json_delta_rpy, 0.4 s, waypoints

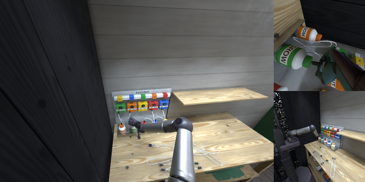R 753 86 178, 85 -24 -46, 27 96 0, 0, tips 19 40 103, 19 53 105, 6 44 63, -10 42 56, -22 42 51. Base. Camera 32 141 929, 87 -11 -47, -13 -99 0

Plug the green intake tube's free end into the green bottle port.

{"arm": {"position": {"x": -1.5, "y": -3.3, "z": -19.6}, "rotation": {"roll": -0.1, "pitch": 0.3, "yaw": 0.0}, "thumb": {"thumb_x": 3.0, "thumb_y": 24.1, "thumb_z": -17.1}, "index": {"index_x": 5.0, "index_y": -24.0, "index_z": -17.1}, "middle": {"middle_x": 0.0, "middle_y": -0.1, "middle_z": 0.3}, "ring": {"ring_x": 0.0, "ring_y": 1.2, "ring_z": -0.8}, "little": {"little_x": 0.4, "little_y": -0.2, "little_z": 0.2}}, "base": {"forward": 0.0, "left": -0.1, "turn_left": 0.0}}
